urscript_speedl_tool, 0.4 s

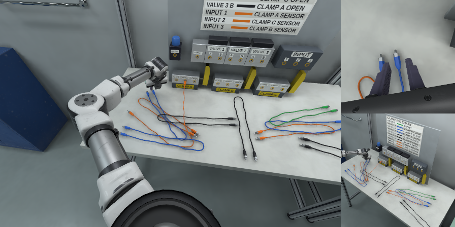R -93 555 702, -18 87 46, 93 0 36, 28. Base. Head -4 48. Camera 608, 0 74 67, 100 0 0

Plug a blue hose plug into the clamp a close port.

speedl(in_tool([0.001, -0.008, 0.009, 0.01, 0.00, -0.01]), a=5)
rq_move(189)
set_base([0.000, 0.000, 0.000])
set_head([0.00, 0.00])
